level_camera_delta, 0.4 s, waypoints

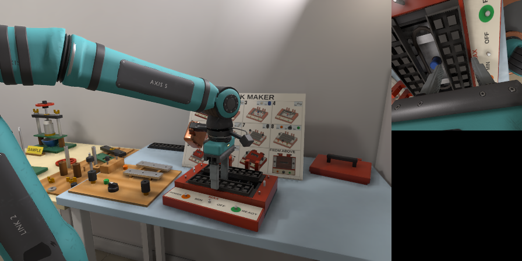R 62 306 645, -1 100 0, -48 0 -88, 59. Camera 368, -1 24 97, 100 2 0

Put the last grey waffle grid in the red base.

R499490502500500501507
